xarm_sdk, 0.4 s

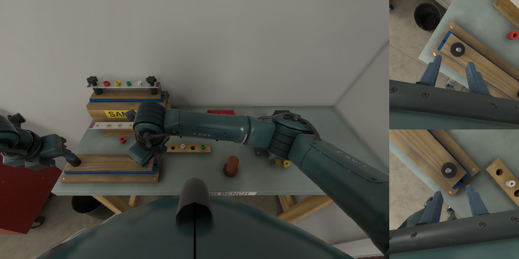R 376 139 114, 14 23 -96, 84 -54 0, 44. L 367 411 119, 30 11 -95, 37 -93 1, 46. Base. Head 0 49. Camera 107 0 557, 66 0 -75, 0 -100 0
right.set_servo_cartesian([375.5, 139.3, 113.5, -180.0, -15.5, 57.6])
right.set_gripper_position(339)
left.set_servo_cartesian([367.4, 410.6, 119.4, 179.4, -18.4, 21.9])
left.set_gripper_position(356)
base.move(0.0, 0.0, 0.0)
head.move(0.0, 48.8)

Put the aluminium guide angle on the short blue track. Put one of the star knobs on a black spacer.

right.set_servo_cartesian([334.0, 48.9, 127.1, -179.2, -12.4, 51.1])
right.set_gripper_position(359)
left.set_servo_cartesian([367.9, 391.5, 133.2, 179.4, -17.6, 39.5])
base.move(0.0, 0.2, 0.0)
head.move(0.2, 48.7)
